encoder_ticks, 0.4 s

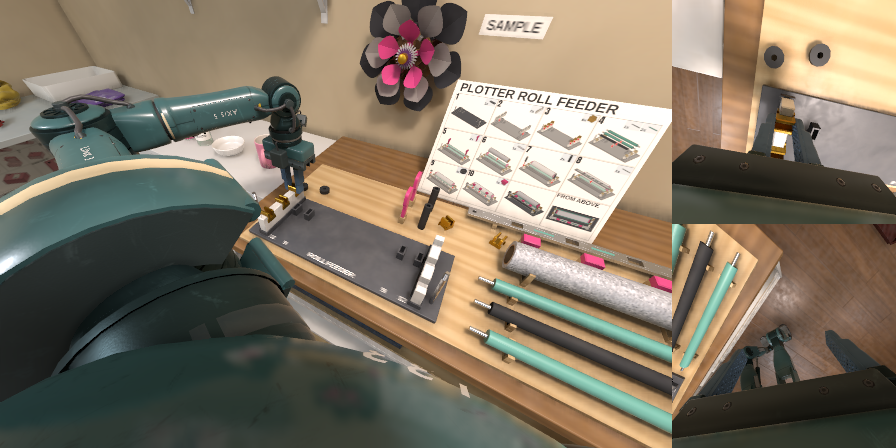R joints 142 77 -124 125 -71 98 -114, 329 -328 1042, 0 0 -100, -34 -94 0, 110. L joints 97 99 -96 108 -91 91 29, 322 514 930, 0 1 -100, 34 -94 -1, 24. Torso joints 365. Base. Head 50 45. Camera 81 62 1295, 45 54 -71, 77 -64 0
3669,2926,637,3471,1239,3168,747,110,3150,3174,953,3273,1010,3081,2377,24,365,0,0,2048,2617,2561

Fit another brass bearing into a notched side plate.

3669,2925,637,3470,1240,3167,748,110,3144,3176,947,3271,1011,3065,2373,0,365,0,0,2048,2615,2560
